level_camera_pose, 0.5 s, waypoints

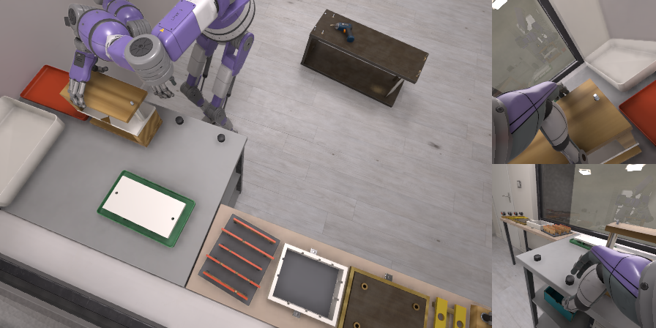R -267 860 639, 45 87 -18, -7 -17 -98, 48, tips 15 15 124, 21 78 125, 4 79 125, -12 79 121. L -503 759 562, -1 100 -3, 39 3 92, 96, tips 15 33 110, 21 -125 111, 4 -126 112, -12 -127 108. Base. Camera 1721, 3 94 35, 100 -3 0
R433715410545587482493483402048t500500500i500500500m500500500r500500500 L374690390499600497539503592096t500500500i500500500m500500500r500500500 B500500500

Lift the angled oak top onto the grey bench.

R433715410545587482494483402049m500501500 L374690390499600497540503592096t500481510i500515508m500510505r500511508
